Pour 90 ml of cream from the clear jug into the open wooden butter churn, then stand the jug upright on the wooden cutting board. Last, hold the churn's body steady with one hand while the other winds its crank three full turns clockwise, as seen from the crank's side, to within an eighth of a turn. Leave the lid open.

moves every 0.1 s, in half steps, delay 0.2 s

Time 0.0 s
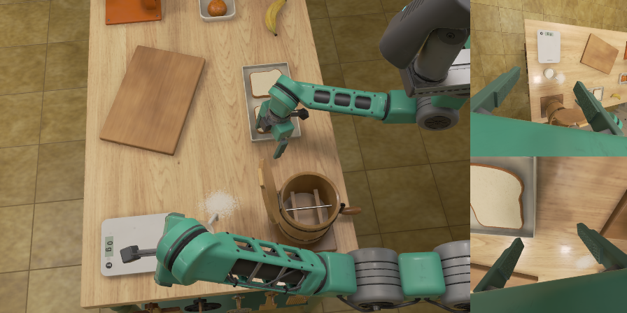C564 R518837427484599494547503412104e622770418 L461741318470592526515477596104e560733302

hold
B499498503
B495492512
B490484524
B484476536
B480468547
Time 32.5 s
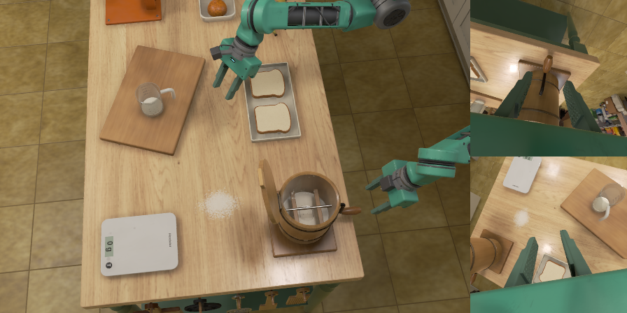C564 R486786435460584464433500575042e596758490 L585820372460591496511500401058e692761423

R600504409501506496500e481504555 L494522498e497504497
R598512409501506498500e465500544 L494522498e495506496
R596522406501504498500 L494522500
R595530406501504496500 L494522498
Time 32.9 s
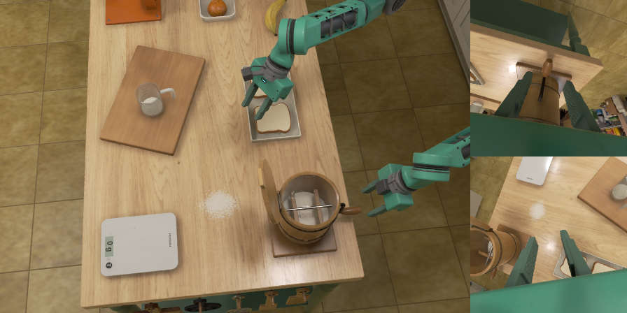C564 R506785418459585467437500578042e597757501 L584825371460591496511501401058e691762422

R588538406501504496500 L494516498
R584544405501504498500 L496514499
R574546419501502498500 L498510499
R560540432501502498500 L498510499
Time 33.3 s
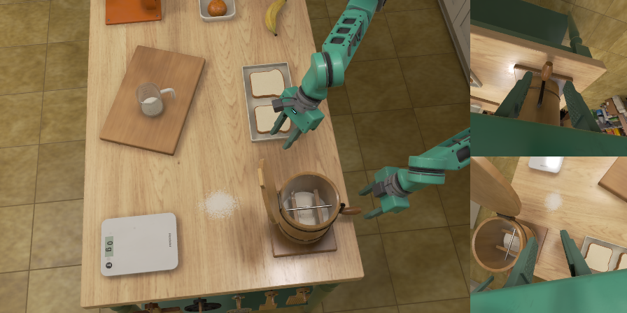C564 R524791399459586469440500580042e587759504 L583829371460591496511500401058e690763421

R543532450 L498508499
R530522465 L498508499
R515512481
L499504502
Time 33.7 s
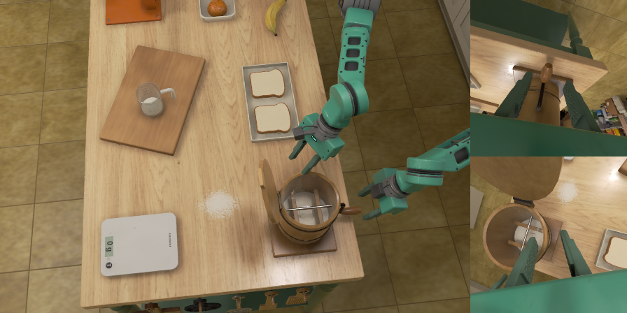C564 R535799386459586470441500581042e580761497 L582831371460591496511500401058e689763421

R501500498
hold
hold
hold
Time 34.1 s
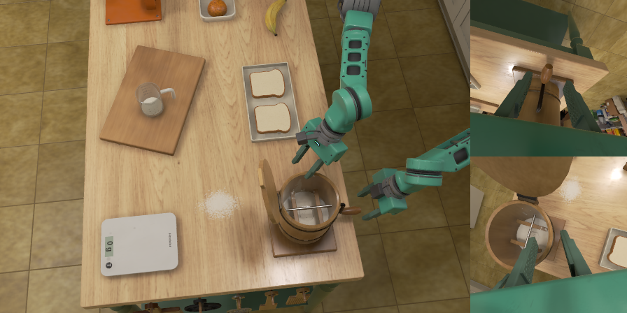C564 R536800385460587470441500581042e579761495 L582831371460591496511500401058e689763421

R494510498 L492516500
R487522494 L484532500
R482532491 L475548499
R482532489 L473552499
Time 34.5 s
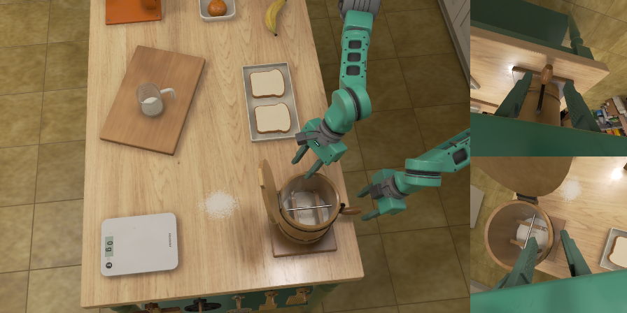C564 R536801385460587470441500580042e579761495 L581833371460591496511500401058e689763421

R484532489 L478552498
R486530490 L480542499
R488526490 L484536500
R489522493 L486530498
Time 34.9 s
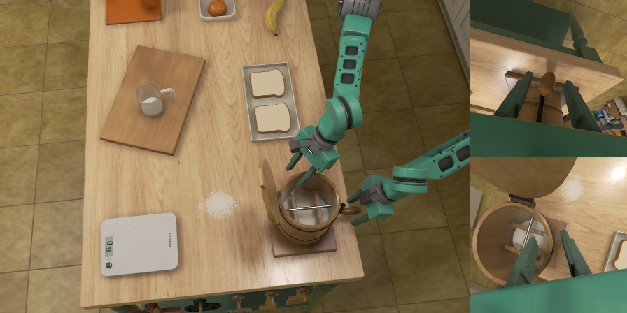C564 R532807383460587470441500581042e579763493 L577843371460591496511500401058e684766417

R495514496 L492520498
hold
hold
R500500500500502500465 L500498500498500499461
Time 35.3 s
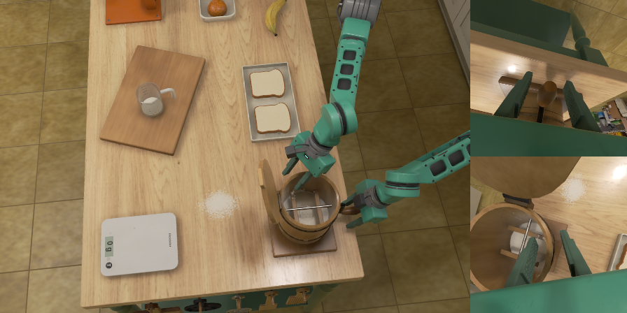C564 R531811381460587470441500581042e579763492 L574848371460591496511501401058e681767415

hold
hold
hold
hold
